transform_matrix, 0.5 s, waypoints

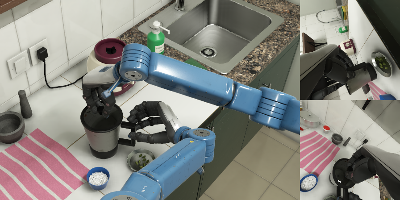R 948 -48 196, -2 2 -100, 100 1 -2, 16, tips 21 48 177, 30 85 177, 5 85 177, -18 80 173, -39 83 155. L 852 -106 122, 79 45 -41, -49 87 1, 18, tips 22 -47 176, 30 -86 178, 6 -86 177, -18 -82 173, -39 -85 155. Camera 219 624 1226, 44 -56 -71, -77 -64 3
right matrix: -0.010 1.000 -0.016 0.948 1.000 0.011 0.025 -0.048 0.025 -0.015 -1.000 0.196; gripper: 0.016; thumb: 0.021 0.048 0.177; index: 0.030 0.085 0.177; middle: 0.005 0.085 0.177; ring: -0.018 0.080 0.173; little: -0.039 0.083 0.155
left matrix: -0.360 -0.492 0.793 0.852 -0.197 0.871 0.451 -0.106 -0.912 0.007 -0.410 0.122; gripper: 0.018; thumb: 0.022 -0.047 0.176; index: 0.030 -0.086 0.178; middle: 0.006 -0.086 0.177; ring: -0.018 -0.082 0.173; little: -0.039 -0.085 0.155

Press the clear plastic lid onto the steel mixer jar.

right matrix: -0.009 1.000 -0.013 0.949 1.000 0.009 0.018 -0.047 0.018 -0.013 -1.000 0.199; gripper: 0.001; thumb: 0.023 0.067 0.171; index: 0.029 0.077 0.175; middle: 0.006 0.080 0.176
left matrix: -0.360 -0.493 0.792 0.855 -0.198 0.870 0.452 -0.103 -0.912 0.006 -0.411 0.121; gripper: 0.003; thumb: 0.022 -0.056 0.174; index: 0.030 -0.083 0.177; middle: 0.006 -0.081 0.176
